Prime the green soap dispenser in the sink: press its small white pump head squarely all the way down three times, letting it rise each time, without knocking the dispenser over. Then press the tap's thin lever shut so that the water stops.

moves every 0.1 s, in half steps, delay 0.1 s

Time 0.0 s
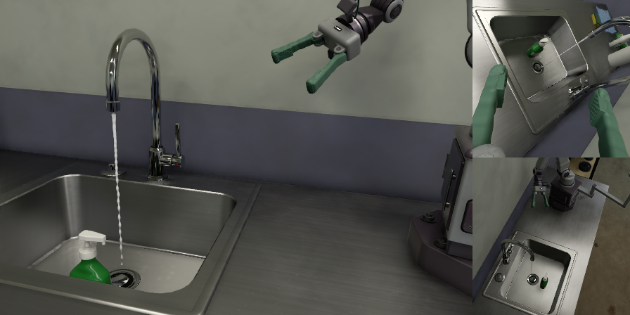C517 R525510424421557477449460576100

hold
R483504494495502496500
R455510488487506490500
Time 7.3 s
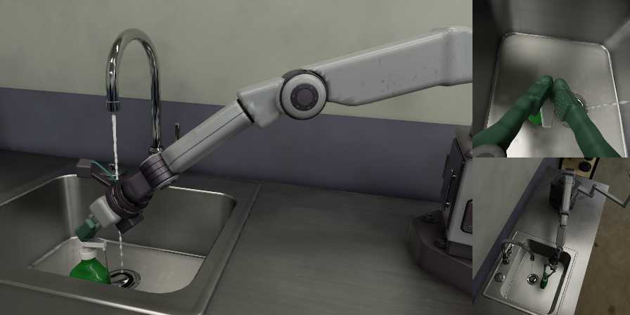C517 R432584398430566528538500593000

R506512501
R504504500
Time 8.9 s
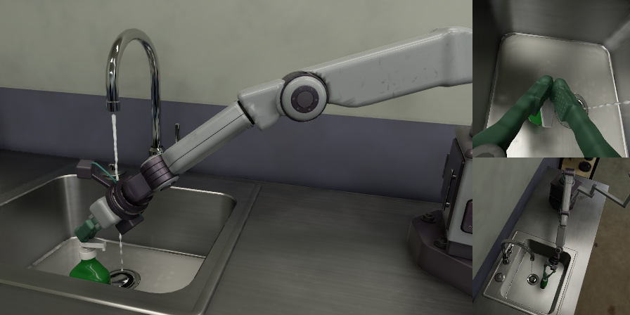C517 R432584398430566528538500593000

hold
hold
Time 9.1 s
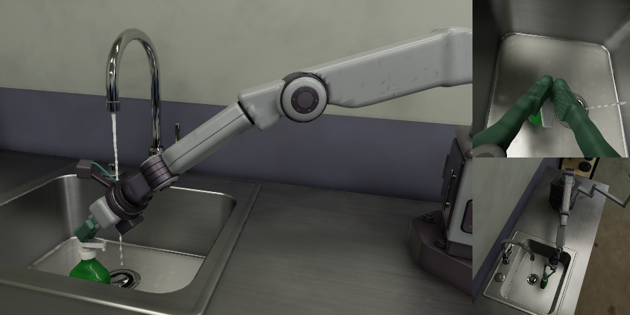C517 R432584398430566528538500593000

hold
hold
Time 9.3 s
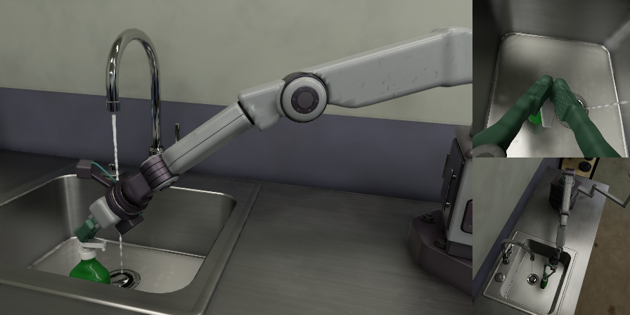C517 R432584398430566528538500593000

hold
hold
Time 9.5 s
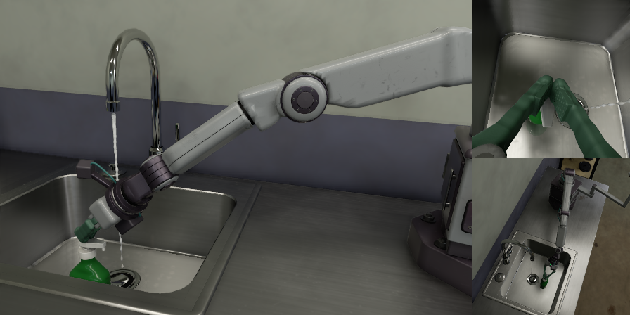C517 R432584398430566528538500593000

R504502502
R502488501
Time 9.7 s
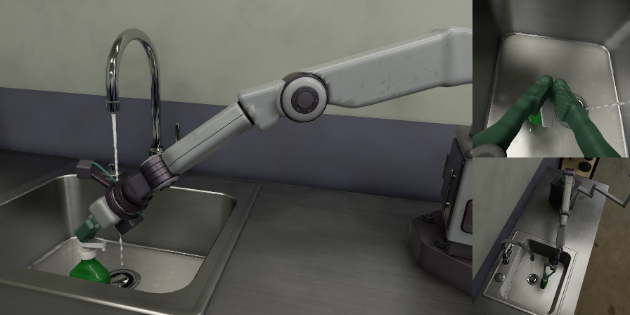C517 R432584398430566528538500593000

R500470500
R502458501
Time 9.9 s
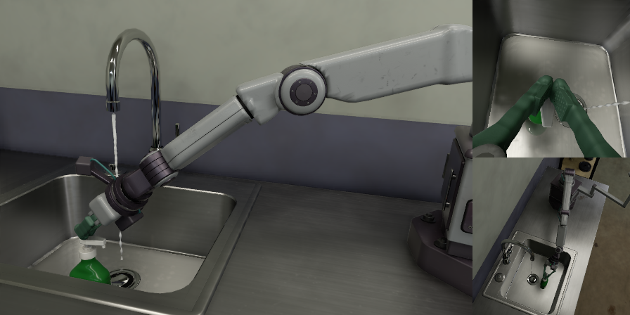C517 R432581398430566528538500593000

R512448512501508498500
R525444527501516498500
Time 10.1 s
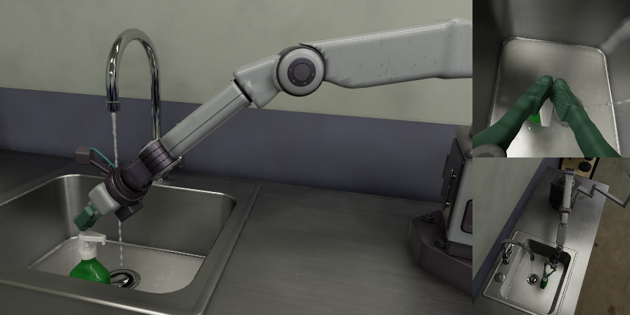C517 R433575399431566530540500592000

R539446544501520498500
R552450559503522499500
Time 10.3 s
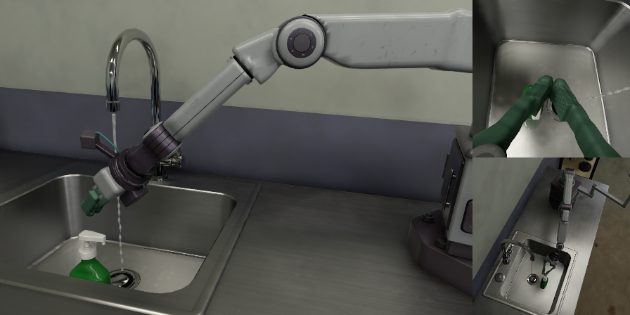C517 R437569403434566535546499589000

R557456568503522499500
R558460575501522498500
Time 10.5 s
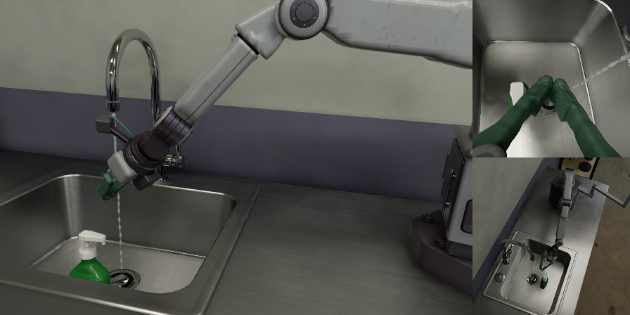C517 R443564410437566541553499585000

R554466579500520500500
R547468585500518500500
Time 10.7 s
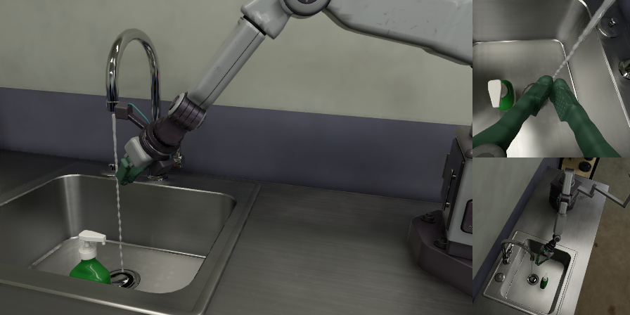C517 R449560419440566545559499580000

R535472588500516500500
R521474590497514501500
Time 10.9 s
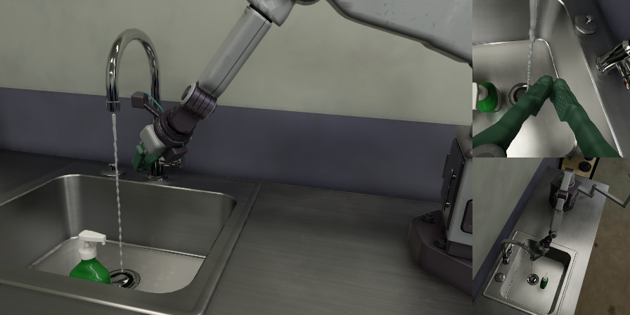C517 R453557429443566549564499577000

R508478589498512499500
R500482583500510500500
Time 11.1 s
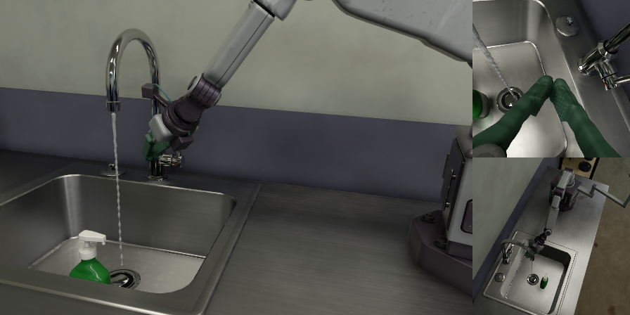C517 R454554439445566550567500574000

R500488568500506500500
R500494548500504500500
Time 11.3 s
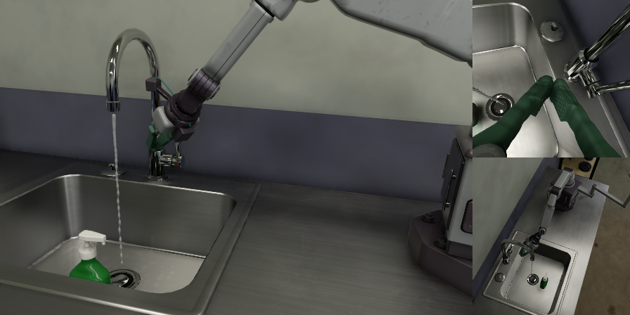C517 R454553447446567552569500572000

R500498524
hold
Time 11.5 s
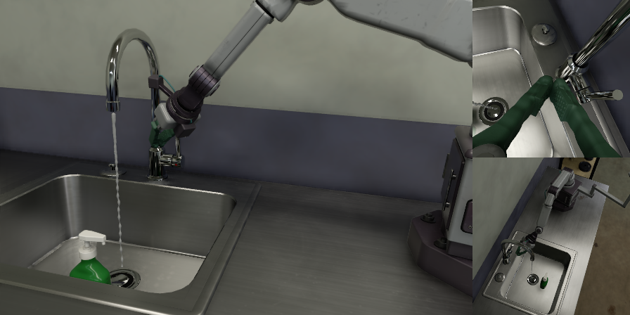C517 R454553450447567552570500571000

hold
R500500500
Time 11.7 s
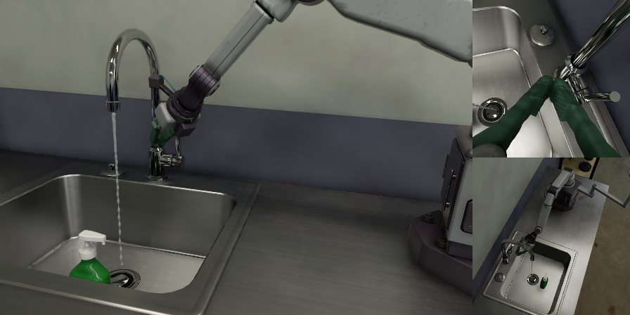C517 R454553450447567552570500571000

R501500503
R507500510
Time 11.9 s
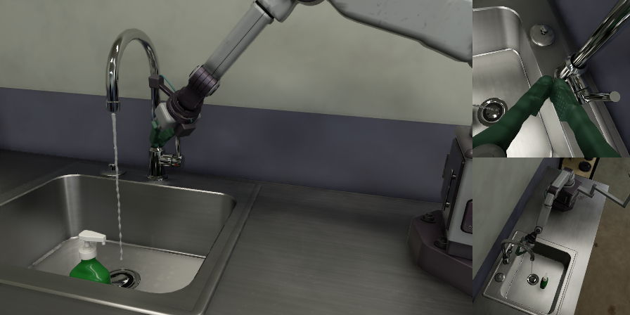C517 R455553450447566552570500571000

R511502518
R513502524
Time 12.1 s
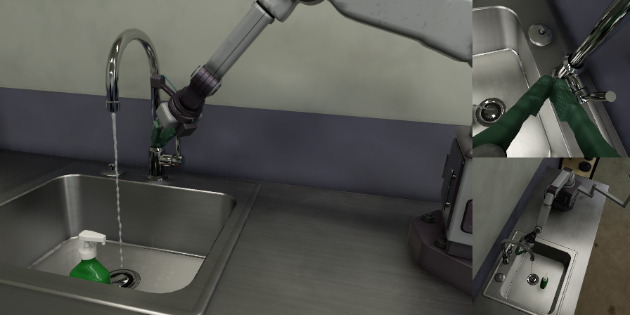C517 R456553452447566552570500571000

R514500522498500499500
R514500522
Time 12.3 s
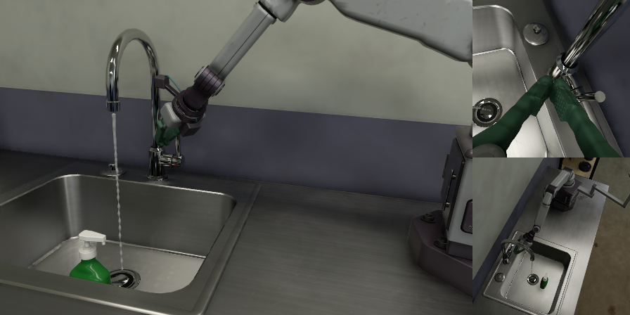C517 R457553455447567552570500571000

R513500524
R511500525
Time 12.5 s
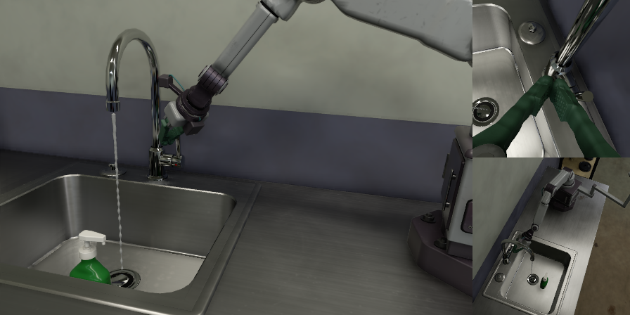C517 R459553457447567551570500572000

R511498529
R509498533
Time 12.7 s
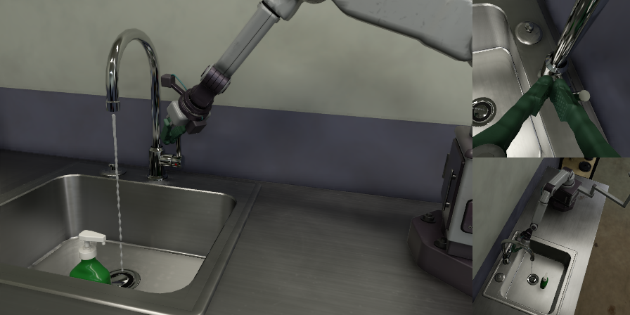C517 R460553459447567552570500572000

R508498532
R508498530
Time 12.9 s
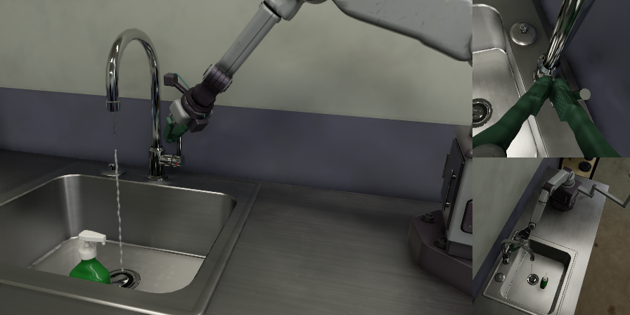C517 R460552462447567552570500572000

R507498527
R507498529
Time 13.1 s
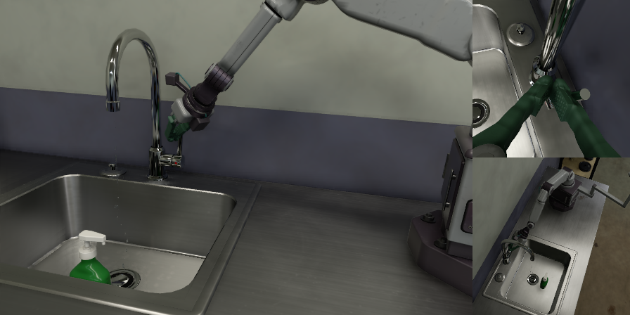C517 R461552463447567551569500572000

R508498532
hold
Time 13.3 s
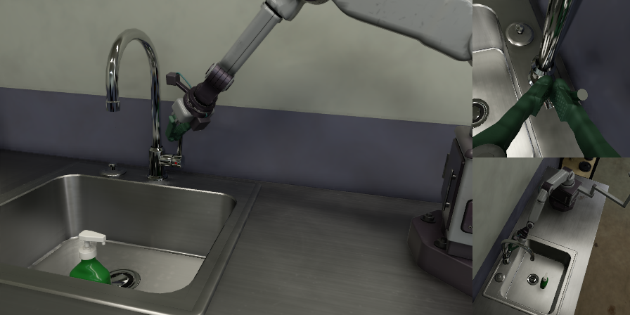C517 R461552463447567551569500572000

R506498531
hold
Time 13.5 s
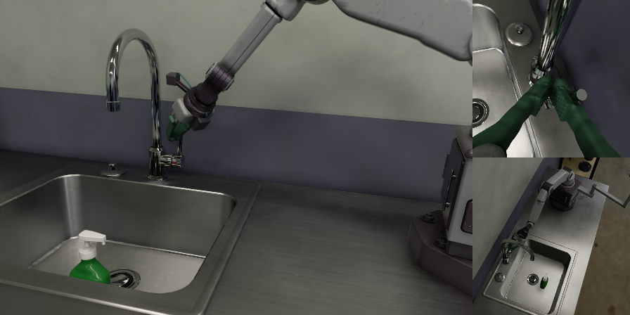C517 R461552463447567551569500572000

hold
R507498534
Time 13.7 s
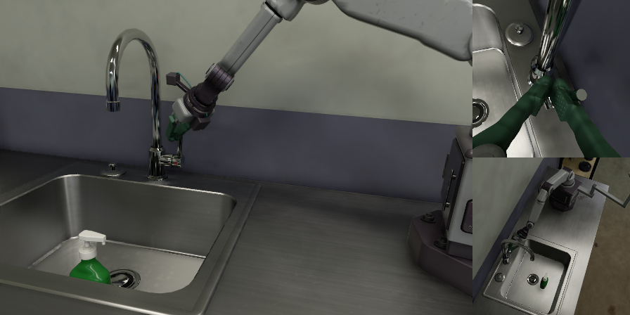C517 R461552464447567551569500572000

R508498536
hold
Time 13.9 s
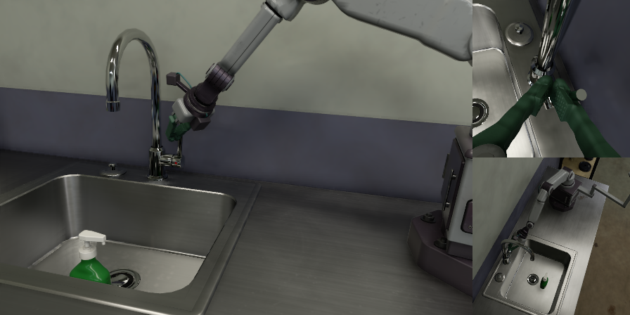C517 R461553464447568551570501572000

hold
R505494518
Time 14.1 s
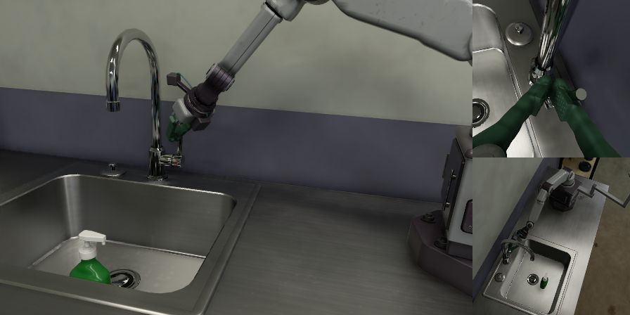C517 R461553464447568551570501572000

R506488496504502500533
R512476468
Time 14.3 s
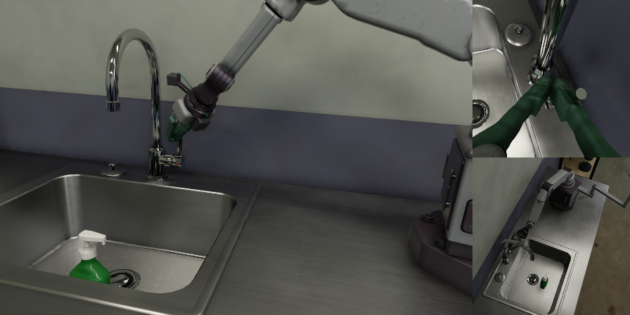C517 R461552462446567551570501572001

R522462446503502499540
R529458441501500498540
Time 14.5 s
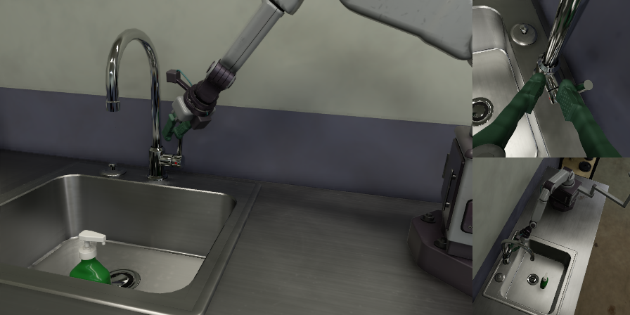C517 R463548457447566553571500571040

R528456438499498497540
R526462448498500499540
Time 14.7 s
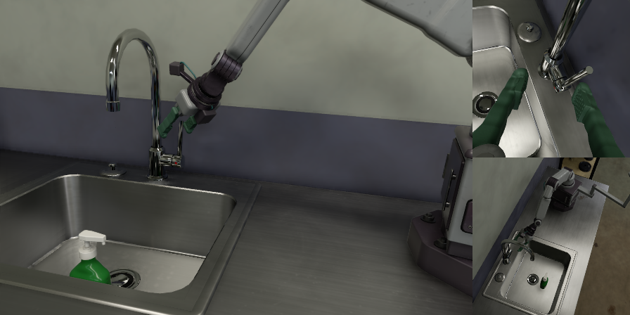C517 R466543450447567552570500571066

R521472463500500500534
R511484481
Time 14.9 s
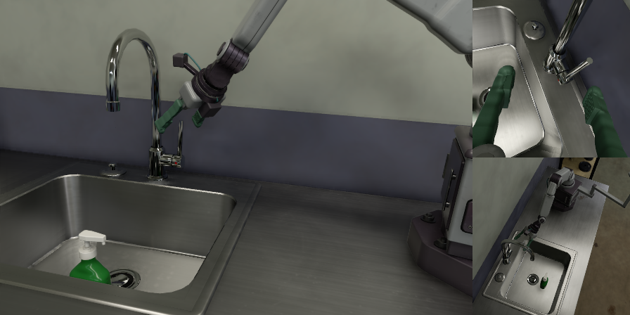C517 R468540446447567552570500571100

hold
hold
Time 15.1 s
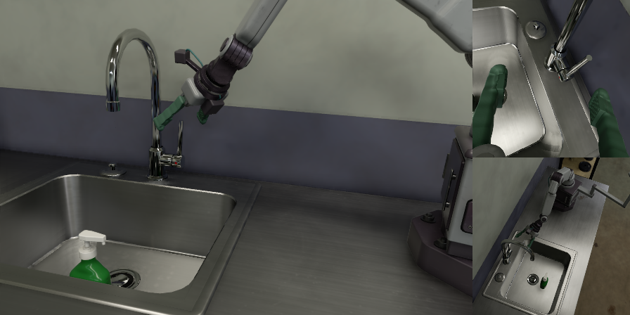C517 R469539445447567552570500571100

hold
hold
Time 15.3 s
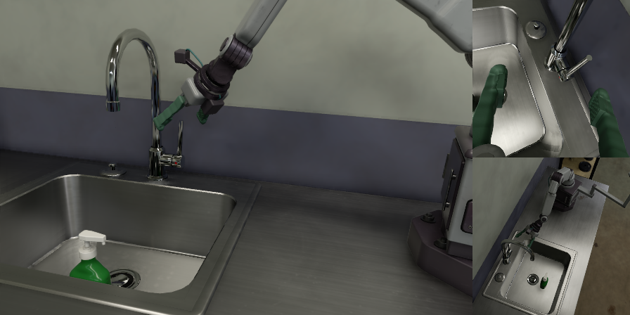C517 R469539445447567552570500571100

hold
hold
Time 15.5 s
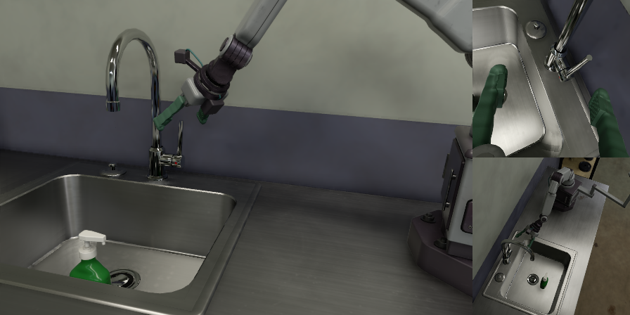C517 R469539445447567552570500571100

hold
hold
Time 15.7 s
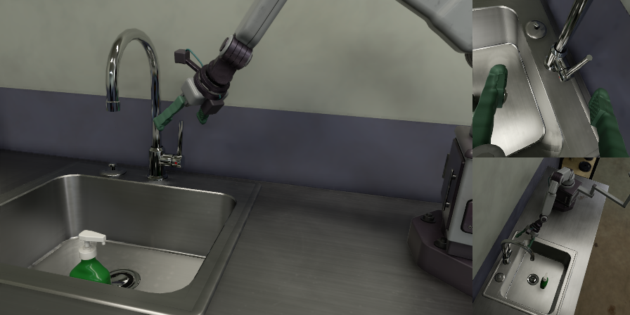C517 R469540445447567552570500571100

hold
hold
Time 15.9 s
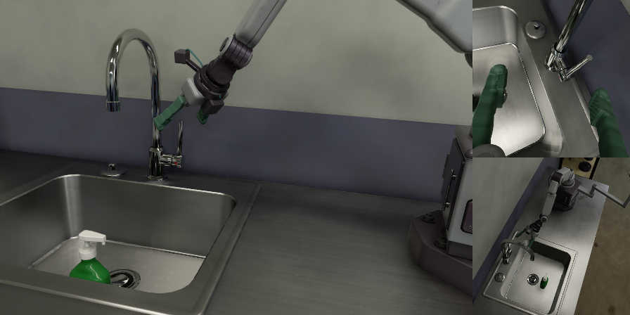C517 R469540445447567552570500571100

hold
hold
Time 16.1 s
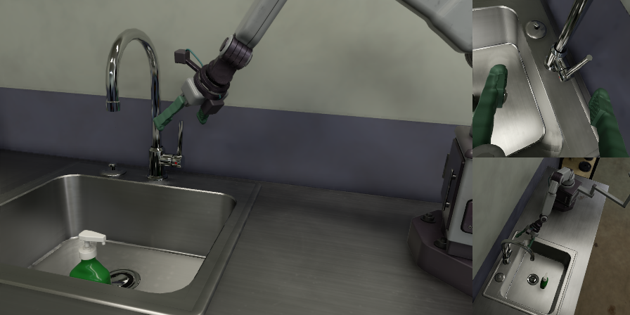C517 R469540445447567552570500571100

hold
hold
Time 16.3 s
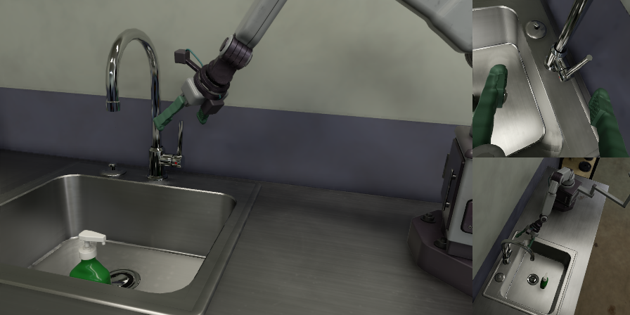C517 R469540445447567552570500571100

hold
hold
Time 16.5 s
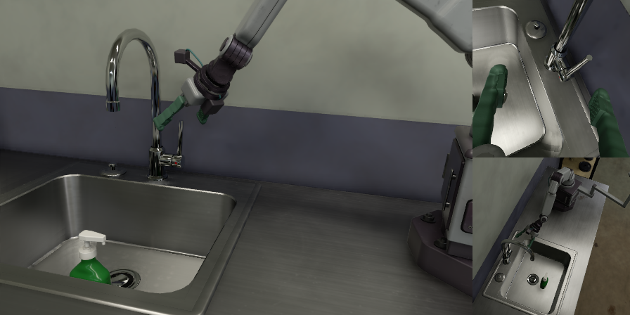C517 R469539445447567552570500571100

done
